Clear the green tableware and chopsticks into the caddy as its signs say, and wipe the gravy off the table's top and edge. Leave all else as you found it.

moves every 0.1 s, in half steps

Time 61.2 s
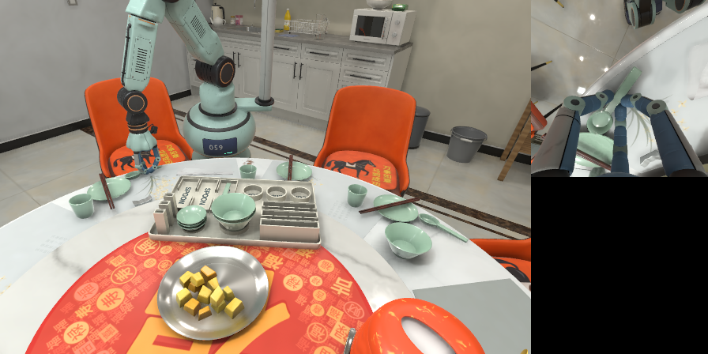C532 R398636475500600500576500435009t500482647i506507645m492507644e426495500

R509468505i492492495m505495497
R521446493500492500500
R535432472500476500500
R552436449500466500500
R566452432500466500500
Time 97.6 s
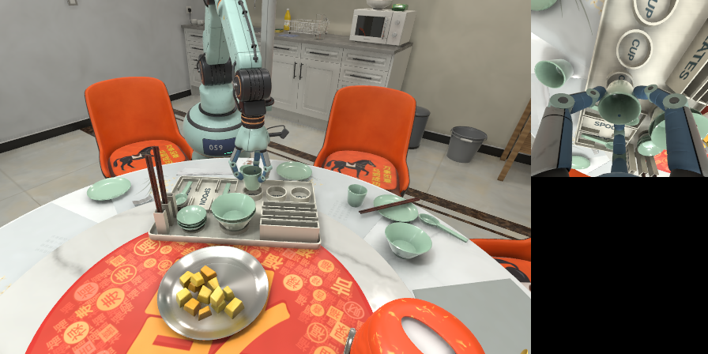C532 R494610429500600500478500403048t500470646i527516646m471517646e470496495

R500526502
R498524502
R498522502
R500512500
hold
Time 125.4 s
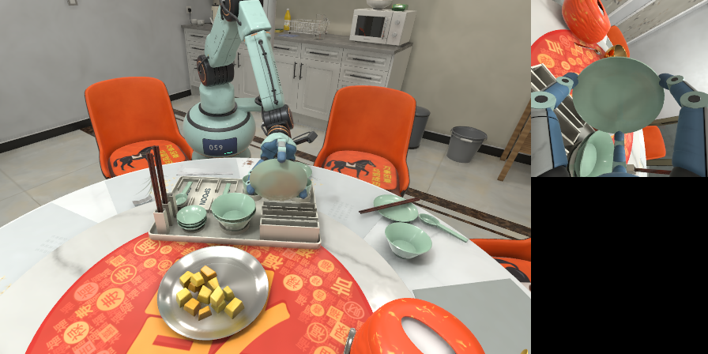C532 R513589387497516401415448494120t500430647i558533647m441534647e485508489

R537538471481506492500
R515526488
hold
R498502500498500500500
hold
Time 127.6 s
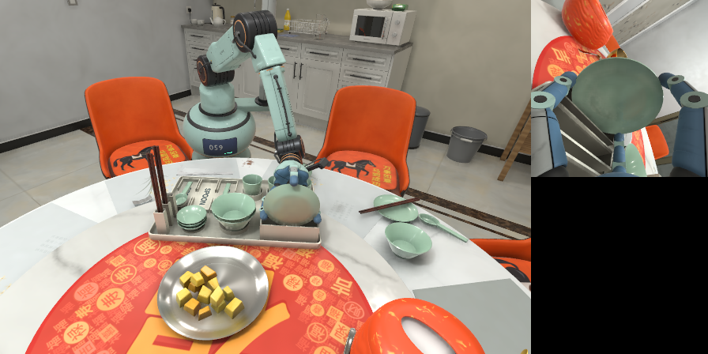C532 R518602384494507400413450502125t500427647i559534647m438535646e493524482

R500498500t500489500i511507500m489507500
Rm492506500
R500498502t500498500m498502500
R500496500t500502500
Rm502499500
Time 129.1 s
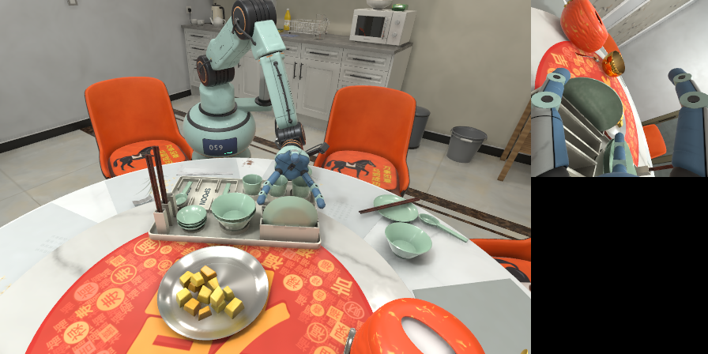C532 R519595390494507400413450501142t500418646i571541646m429541646e492516486

R500498502502498500500
R499482508507494495500
R500466520515486488500
R503464544524478485500
R505472572536472484500
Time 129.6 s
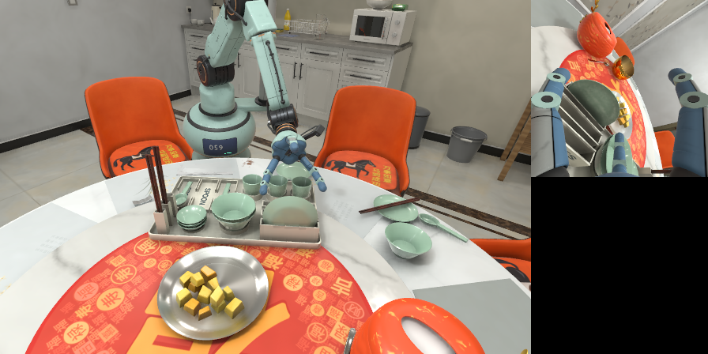C532 R520589397508521403410459484142t500418646i571541646m429541646e486505493

R509486594543470487500
R511498609545470489500
R514510613543474493500
R514516617546476494500
R514518615548476498500
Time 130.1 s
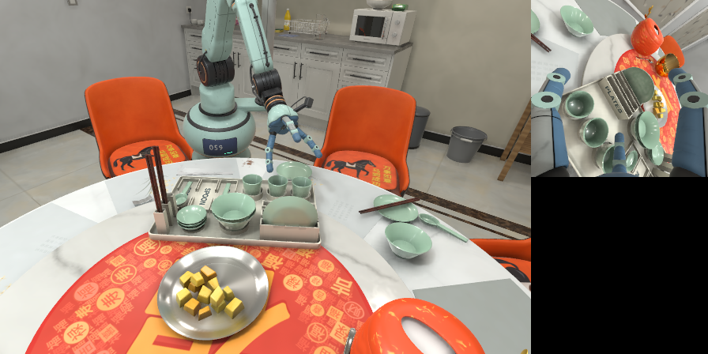C532 R523591428533556424416480449142t500418646i571541646m429541646e472486512

R514520615551474502500
R516522613549476506500
R517524611546478511500
R518526601542480515500
R515528589536482518500
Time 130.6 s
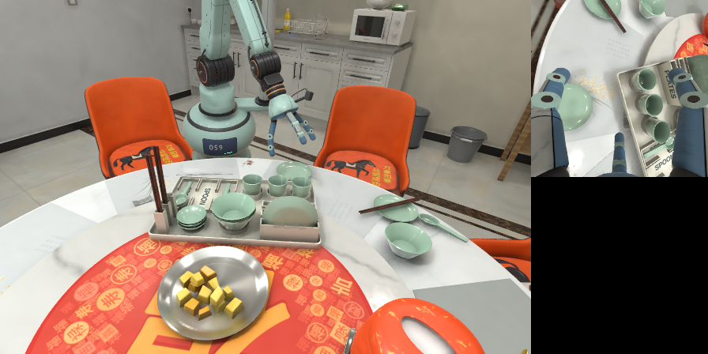C532 R526598458538583460430498429142t500418646i571541646m429541646e465479524

R516534585537482522500
R518542580536482530500
R519554574537480538500
R517566558533482542500
R511568539527486539500
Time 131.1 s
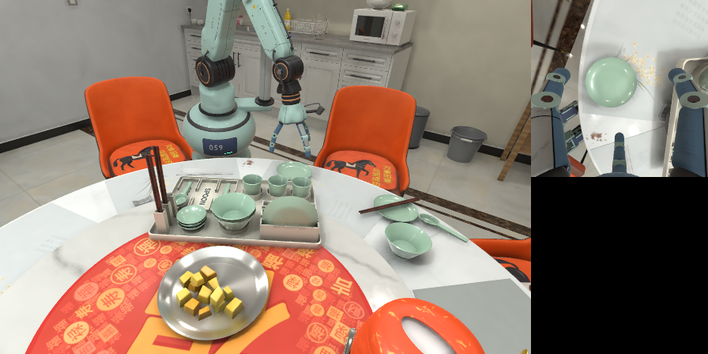C532 R529613478512599492442501419142t500418646i571541646m429541646e475483518

R507560521520492530500
R503540508512496519500
R500518502
R500504500
hold
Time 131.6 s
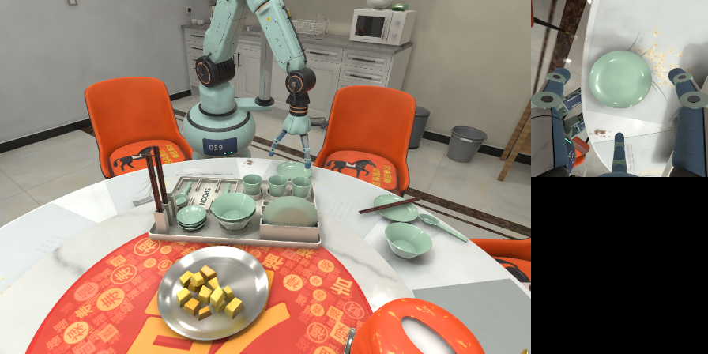C532 R529620480500600500444500417142t500418646i571541646m429541646e484490512

hold
R502524498
R504546498
R506554497
R504552498
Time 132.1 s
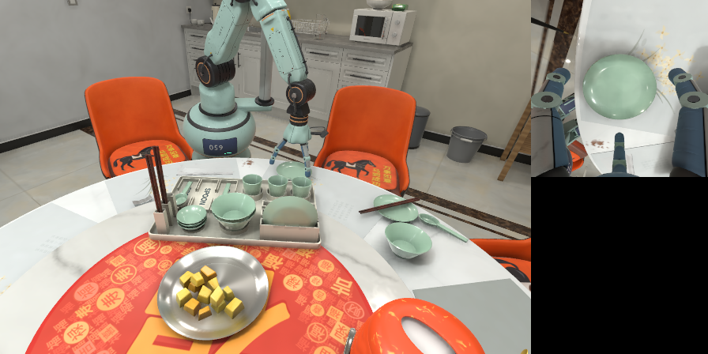C532 R530629479500600500444500417142t500418646i571541646m429541646e489494508

R500546498
R500536500
R500522500
hold
hold
hold
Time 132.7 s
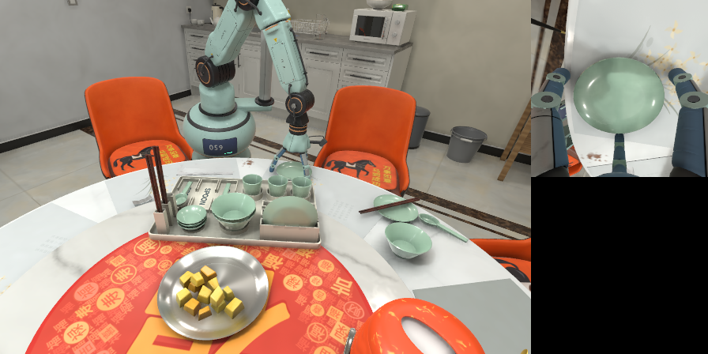C532 R530636479500600500444500417142t500418646i571541646m429541646e492499504

Rt500506500i495497500m505497500
hold
Rt500505500i495497500m504498500
Rt500503500i495497500m504498500
Rt500503500i495497500m504498500
Rt500503500i496497500m504498500
Rt500503500i496497500m504498500
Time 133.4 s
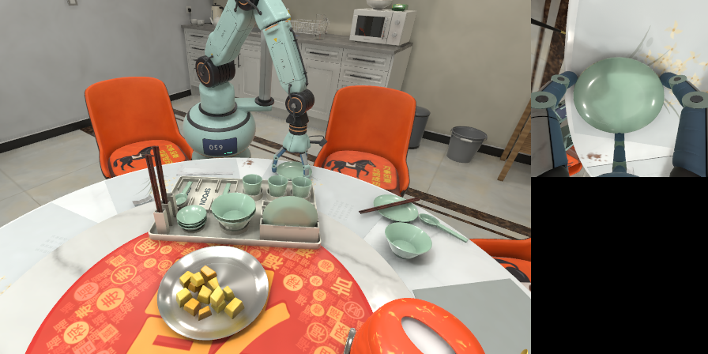C532 R530636479500600500444500417127t500427647i561535646m438536647e492499504

Rt500503500i499500500m504498500
Rt500503500m499500500
Rt500501501i496498501m503498501
Rt500506502i488493502m511494502
Rt500512502i481489502m519489502
R500486500498500498500t500515502i480488501m520489502
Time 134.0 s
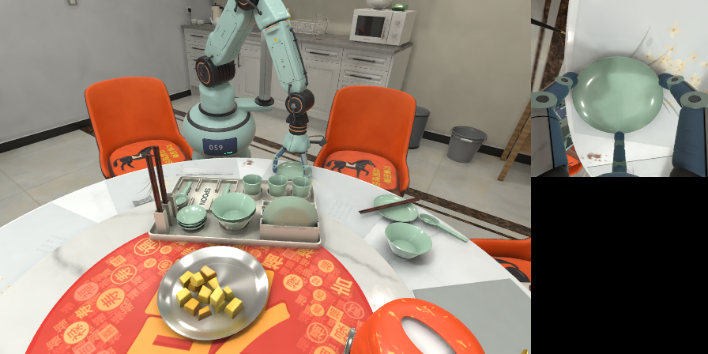C532 R530636479500600500444500417121t500429647i558533647m441534647e492499504

R500462500495500495500i481489501
R498432498490502485500
R495404491482506470500
R491394477475510459500
R489400459469514457500
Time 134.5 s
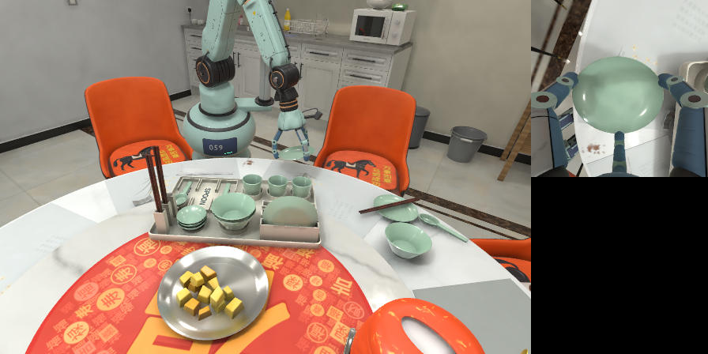C532 R529613475525595483440502420121t500429647i558533647m441534647e476485516

R488426453472514465500
R493458463479510480500
R496478470487506490500
R497486476489504491500
R495486476489506493500
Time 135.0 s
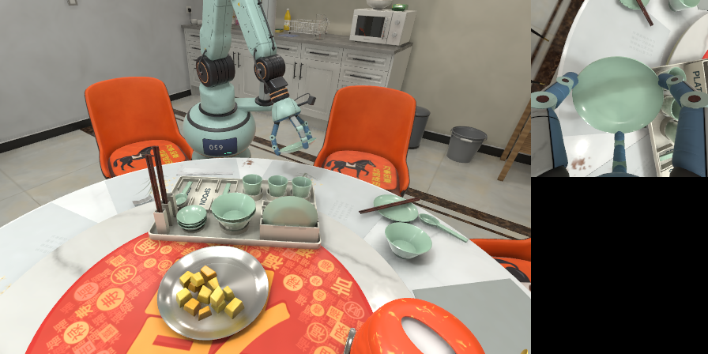C532 R529604465538586466434499425121t500429647i558533647m441534647e467480523

R493484475489506493500
R493484475487508494500
R495484474487506494500
R492478451479510490500i482489501m518488502
R487470413466518488500
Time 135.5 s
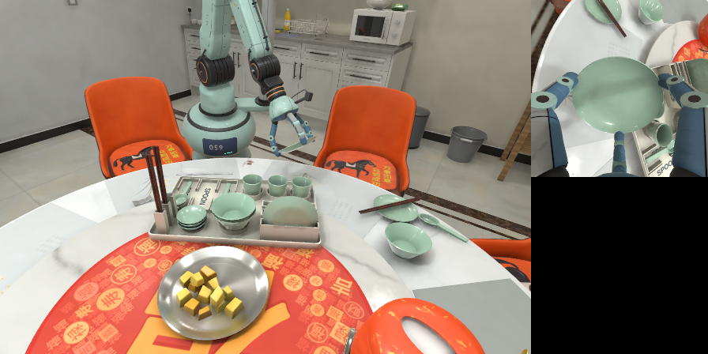C532 R527598454541576449427494431121t500429647i557533647m441534647e466479523

R482470387456524489500
R484474381453524494500
R483478377454526500500
R483480379456526503500
R485482377456528505500
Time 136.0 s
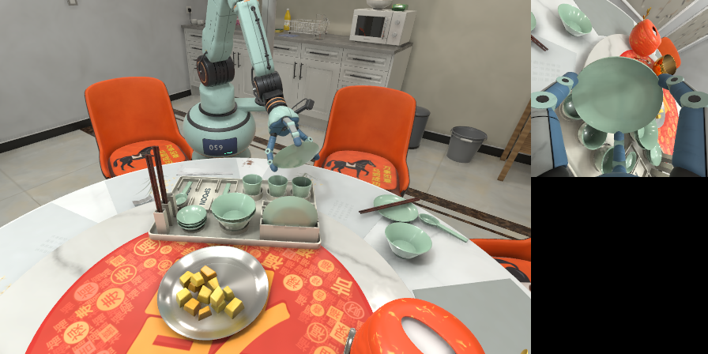C532 R523591424530550419415475453121t500429647i557532647m440533647e473487511

R487486377459528507500i483488501m519489502
R487496379457530511500
R488510387458534515500
R494524418466530516500
R499534456476522515500
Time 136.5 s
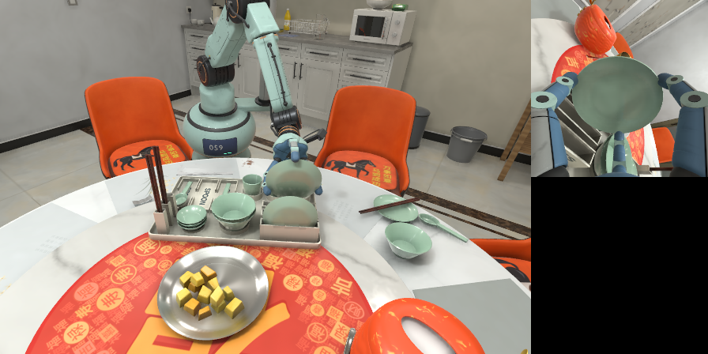C532 R519591393501519402411455490121t500429647i558532647m441534647e487506492

R500528482485514510500
R499514494493506505500
hold
hold
R500514502
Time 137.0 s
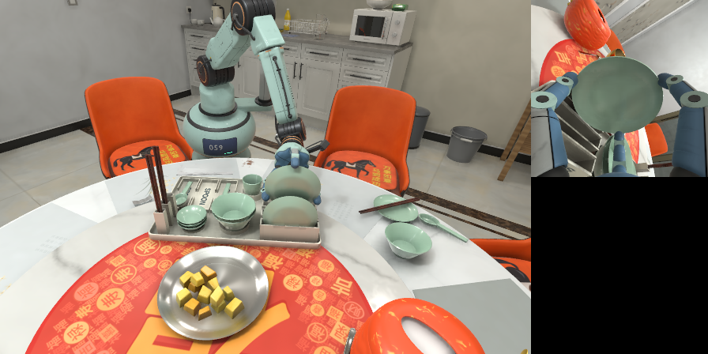C532 R519595391494511401413450499121t500429647i558532647m441533647e491514488

R500524502
R498528502
R498524504m517488502
R500522504
R500518504
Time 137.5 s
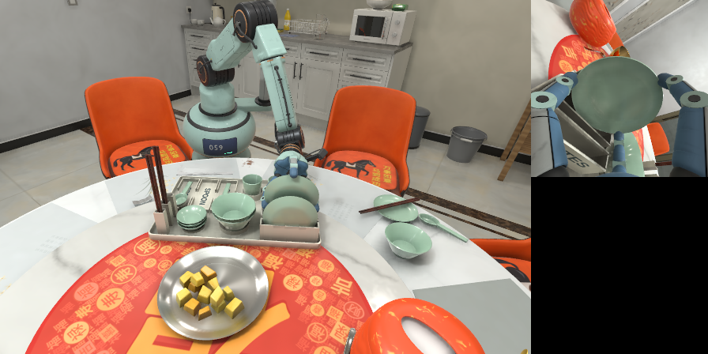C532 R519601392494512401413450499121t500429647i557532647m441533647e493518486

R500512504
R500504502
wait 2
R500498500t500507501i492494501m509494501
Rt500499500i500500501m500500501
R500498500t500498500i502501500m498501500
R500496500t500497500i503502500m497502500
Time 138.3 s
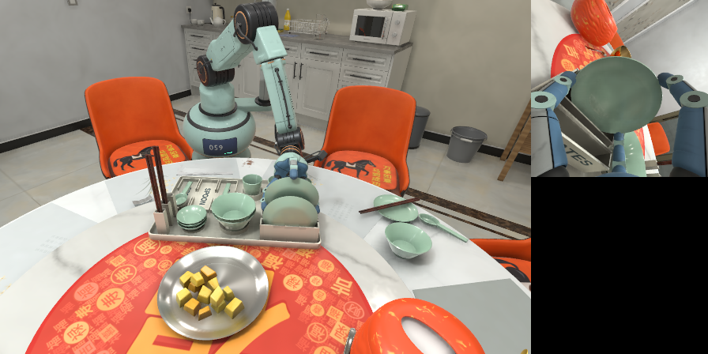C532 R519602392494512401413450499125t500426647i559532647m438534647e494519485

Rt500492500i511507500m492506500
R500498500t500491499i512508499m490508499
R500498500t500494499m492506499
Rt500499500m498502500
R500498500t500502501
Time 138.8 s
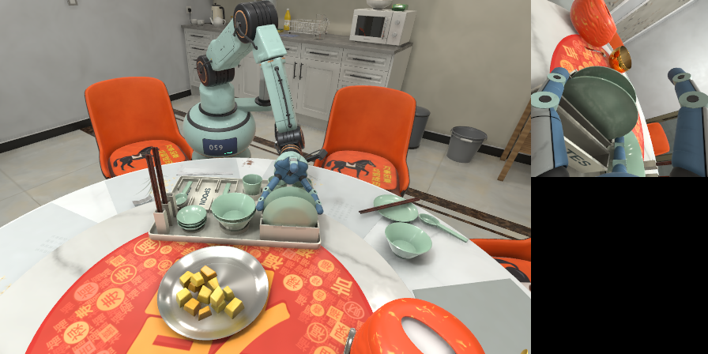C532 R519602392494512401413450499142t500416646i571540646m427542646e493518486

R500498500
R500498500m501499500
R500496504
R500490520
R502482534
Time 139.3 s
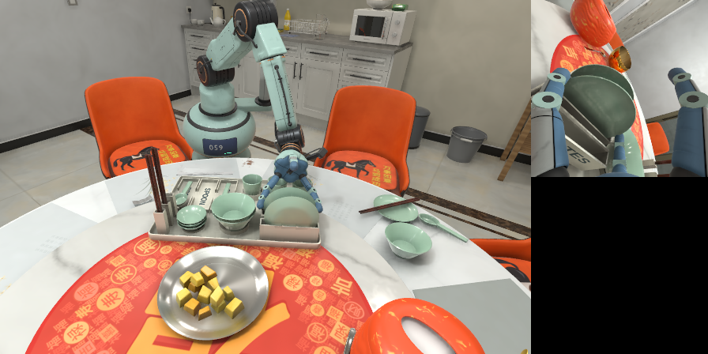C532 R519601394494512401413450499142t500418647i571540646m429541646e493517487

R502470530
R500466516
R500476504
hold
hold
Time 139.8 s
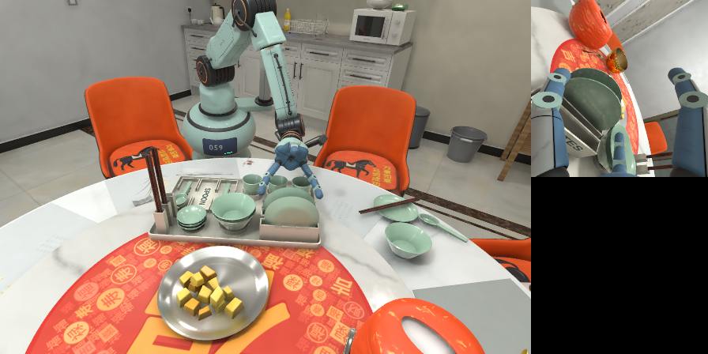C532 R519594398494512401413450499142t500418647i571540646m429541646e492511491

hold
R502494502506496497500t500506500i494497500m506497500
R505490505509492493500t500512500i489494500m511494500
R511488511515488490500t500511500i489494500m510494500
R520490514521484487500t500509500i490495500m510495500
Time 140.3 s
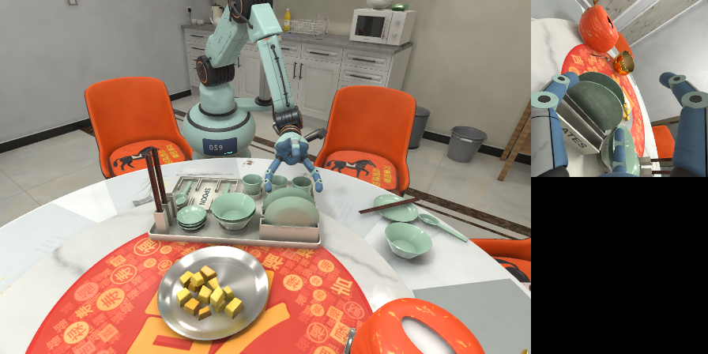C532 R520593399500518402411454491125t500429647i561535647m439535647e489507493

R529492521525482487500t500506500i490494500m510494500
R535494526527480487500t500505500i490494500m510494500
R542498531527478489500t500506500i490494500m510494500
R546502533527478489500t500507500i490494500m510494500
R553504536527478491500t500508500i490494500m510494500
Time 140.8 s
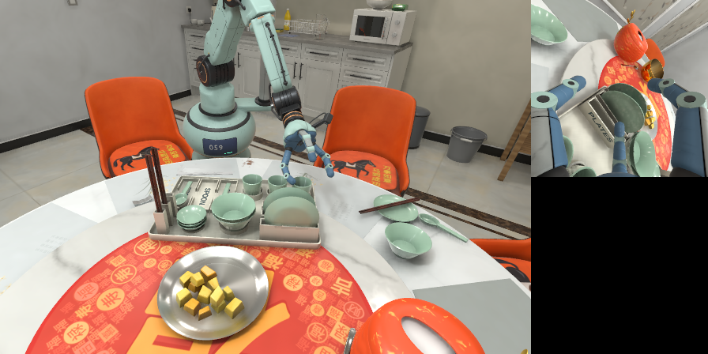C532 R533593408524542412412472463092t500440647i544525647m455526647e483497500

R557504539527478493500t500508500i490494500m510494500
R560506543526478495500t500509500i490494500m510494500
R560508543526478495500t500509500i489494500m511494500
R555510538528478497500t500509500i489494500m511494500
R554508534530478498500t500511500i490495500m510494500
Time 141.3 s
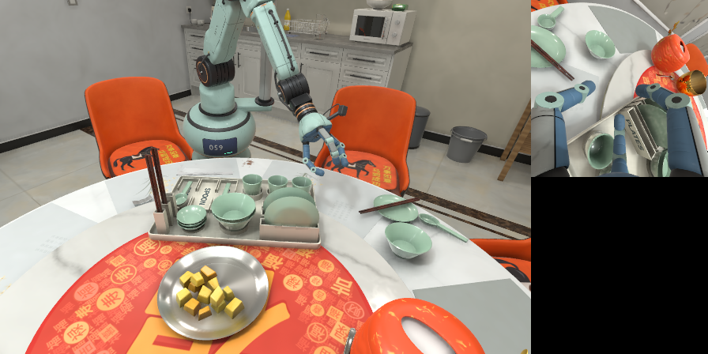C532 R549595420541560432421487440059t500454647i529516647m471517647e482493505

R550506532530480500500t500512500i495497500m505497500
R550506532529480503500t500513500i497498500m504498500
R550506532529480505500t500506499m502499499
R552508532529480507500t500504499i493496498m507496498
R554506532527480511500t500505500i499500500m501500500
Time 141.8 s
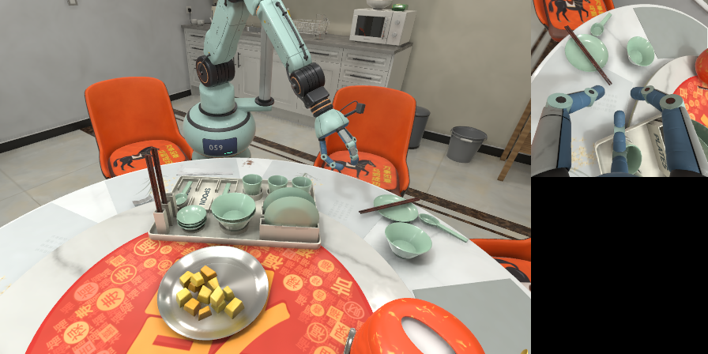C532 R562598430548577459433502425039t500468646i522513646m478513646e484494505

R557506535528482515500t500505499i495497498m504498499
R557508537526482515500t500503500i503502501m497502501
R559512539522482515500
R563512541520482518500i503502501
R563514541518482518500
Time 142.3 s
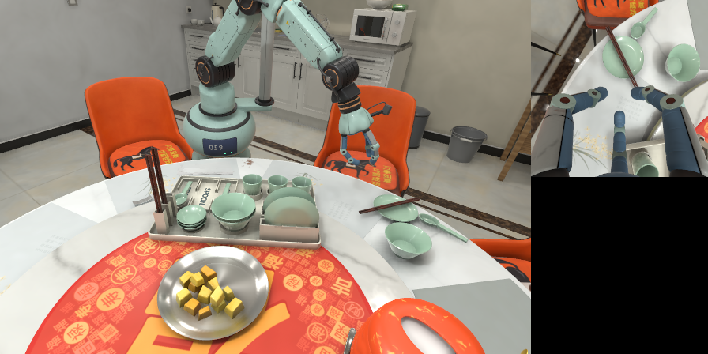C532 R578601441539591484446509417040t500472646i524514647m476514647e494501502

R561516541516484518500
R557518537512486519500
R552518534511488521500
R548518530509490521500
R542520527506492519500
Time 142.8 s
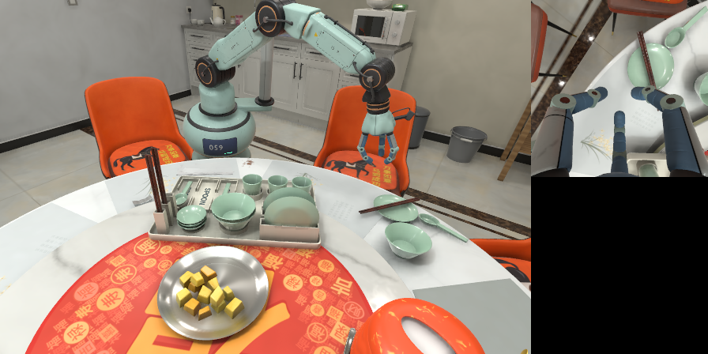C532 R592605451522598497454508412040t500472646i524514647m476514647e509515501

R537522524506494519500
R531522520504496520500
R526522515502498518500
R520522512500500516500
R513522506500502514500
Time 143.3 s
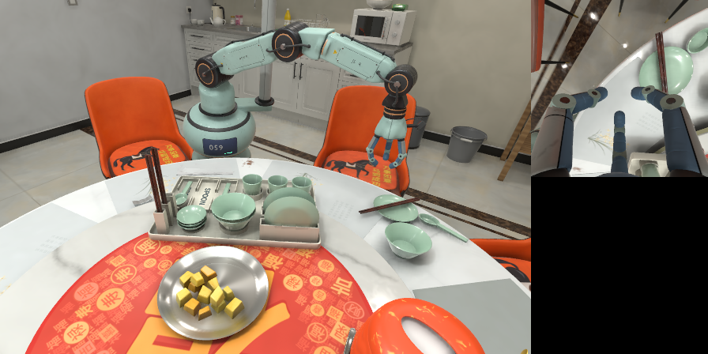C532 R598612456504600500455502411040t500472646i524514647m476514647e522533502

R509520505499502510500
R504516503499502506500
R500510502
hold
R500500498
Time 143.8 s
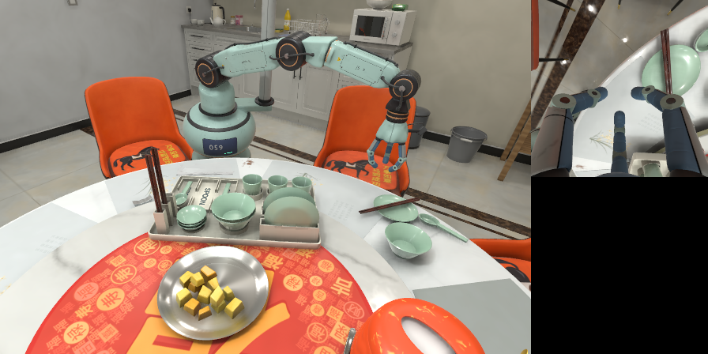C532 R599614457500600500454500411040t500472646i524514647m476514647e525540502

hold
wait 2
B500502499
B501506496
B502511492
B502516489
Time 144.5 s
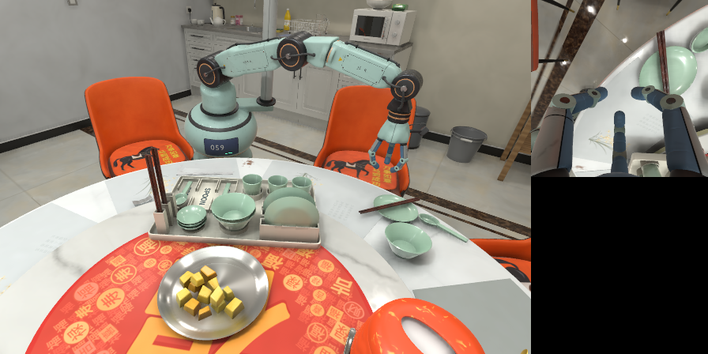C532 R599614455501600500453500412040t500472646i524514647m476514647e527540501

B503520487
B503523485
B504527482
B505530480
B505532478
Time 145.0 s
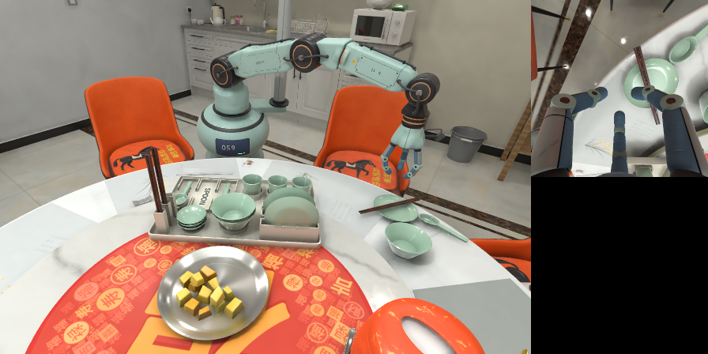C532 R607614445501600500447500415040t500472646i524514647m476514647e538540496

B505534477
B506536475
B506537475
B506537475
B506537475
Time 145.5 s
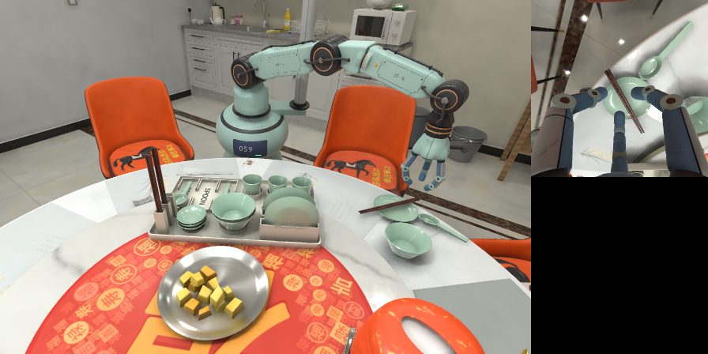C532 R617615431500600500440500420040t500472646i524514647m476514647e552540488

B506537475
B506535476
R498498500 B505534477
B505531478
B504529480
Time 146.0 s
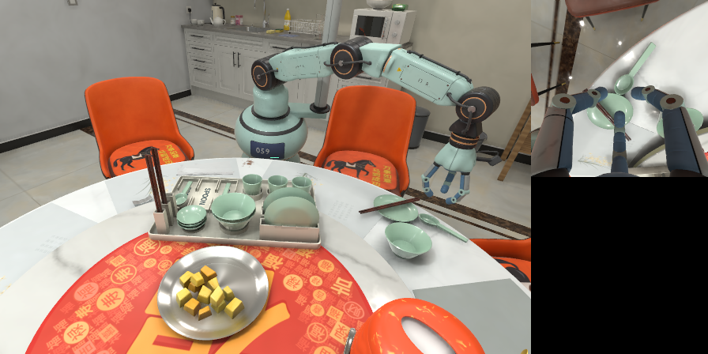C532 R626614415500600500433500426040t500472646i524514647m476514647e566540478

B504525483
B503521486
B503517488
B502514491
B501509494
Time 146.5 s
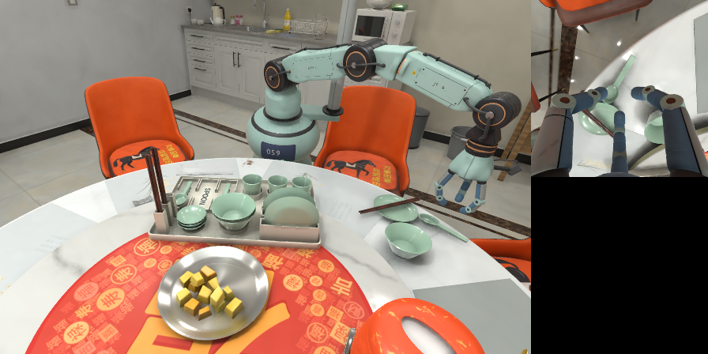C532 R629614407500600500429500429040t500472646i524514647m476514647e573540472

B500505497
hold
hold
hold
R500504500
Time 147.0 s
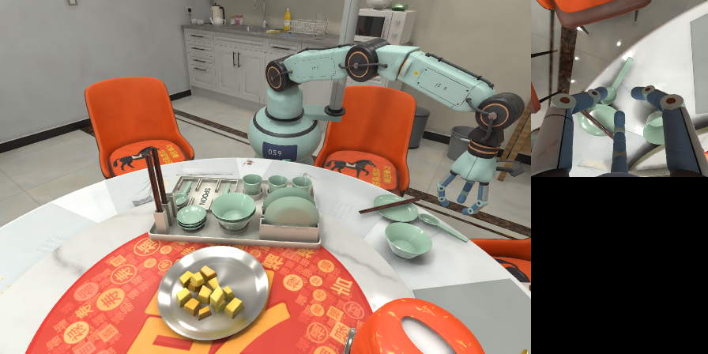C532 R630614405500600500429500430040t500472646i524514647m476514647e574540471

R500524498
R498544496
R498556496500502500500
R498558496
R500556498
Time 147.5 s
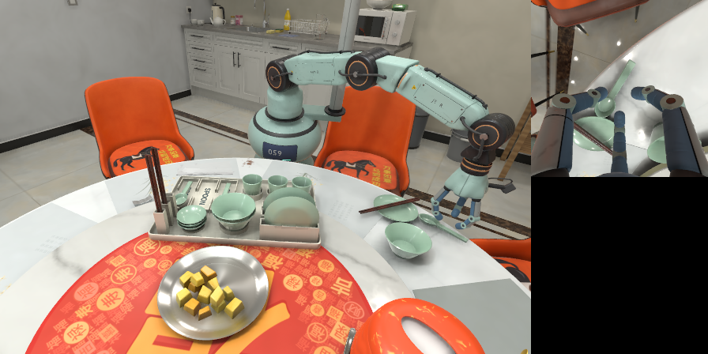C532 R630627404500600500428500431040t500472646i524514647m476514647e575545470

R500550498500500500500
R500544498
R500536500
R500520500500500500500
hold
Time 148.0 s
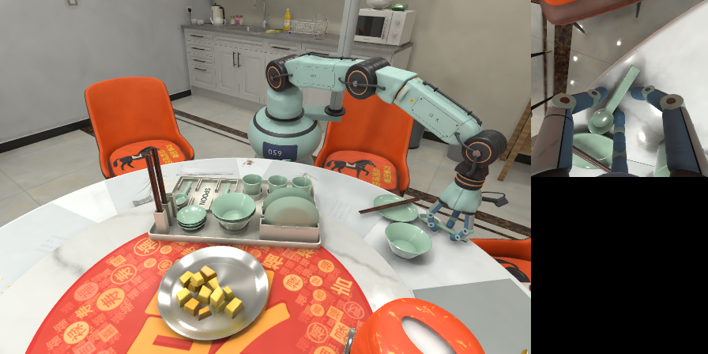C532 R630636404500600500428500431040t500472646i524514647m476514647e576551469

hold
Rt500505500i496497500m504498500
hold
Rt500505500i496498500m504498500
Rt500505500i495498500m504498500
Rt500505500i495498500m504498500
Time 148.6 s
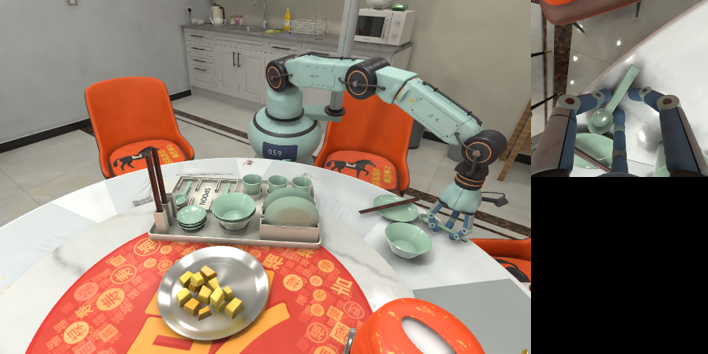C532 R630636404500600500428500431030t500478646i520511647m479512647e576552469

Rt500505500i495497500m504498500
Rt500505500i495497500m504497500
Rt500501500i495497500m504497500
Rt500499500i495497500m505497500
Ri494496499m501500499
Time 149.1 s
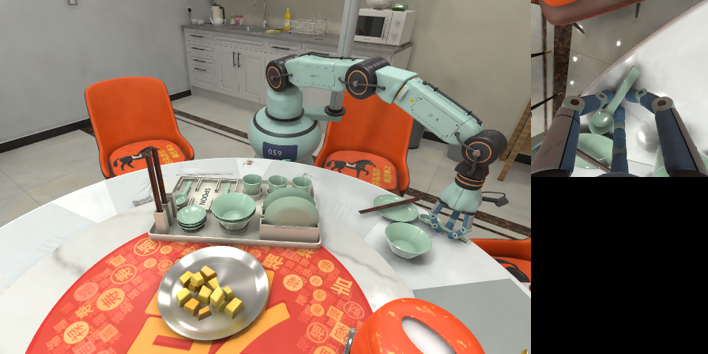C532 R630636404500600500428500431021t500481647i515509648m484509647e576551469

Ri494496499
Rt500502499i498498499m501499499
Rt500506498i496497497m506496498
Rt500509496i492494495m510494496
R500500502t500510496i490493494m511493495
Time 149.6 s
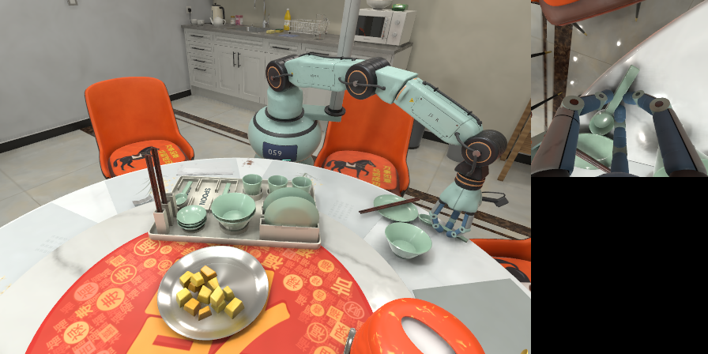C532 R630636404500600500428500431015t500482647i511508646m488508645e576551469

R500482500t500510496m507494496
R498456500i494493496m504494498
R484426502500506500500t500509496i493493496m505495497
R464406504500512500500
R434412508500514500500
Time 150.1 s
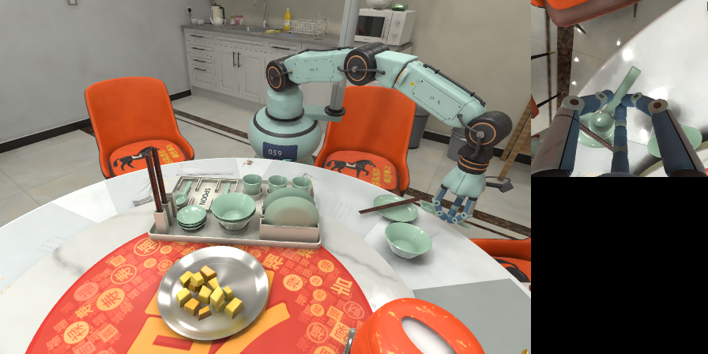C532 R626622405500600500425500434010t500482647i507507645m492507645e572539470

R409432511500514500500
R389452513502514500500
R381466514502514502500
R377478515502514502500
R379484515500514502500
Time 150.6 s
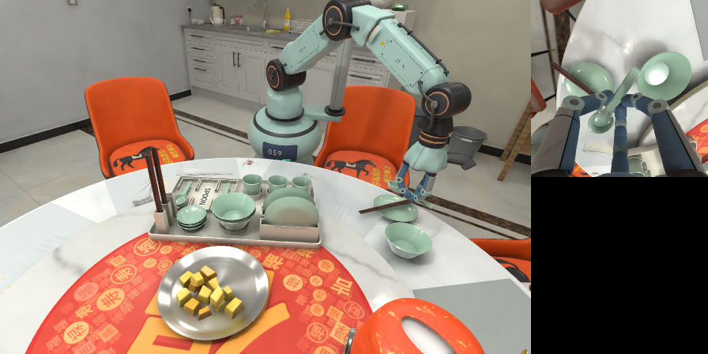C532 R597609408500600500417500444010t500482647i507507645m492507644e553512475

R379488515500514502500
R377488515502514500500i496493496m505494496
R377488515502516500500
R377488515500516502500
R377488515500516502500
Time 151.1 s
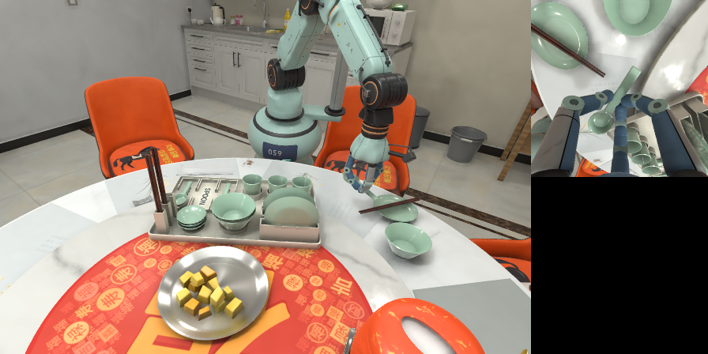C532 R563606411501600500410500457010t500482647i507507645m492507644e536499481

R377488515500516502500
R381490514500516502500
R379490513502518502500
R379488513502518502500
R379488515500516502500
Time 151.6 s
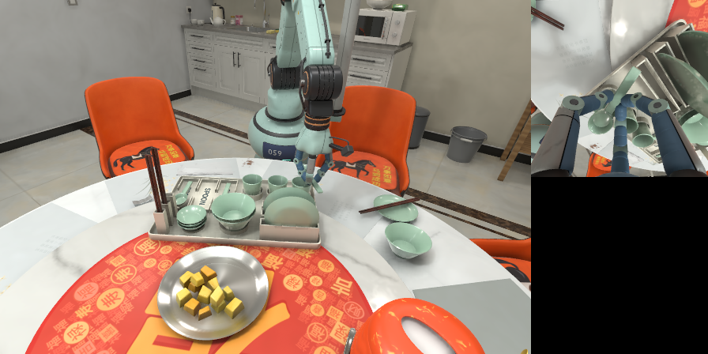C532 R529603415500600500404500472010t500482647i507507644m492507644e522492487

R379488515500516502500
R379490515500516502500
R379490513500516500500m503494497
R379488513500514500500
R377490513500514502500
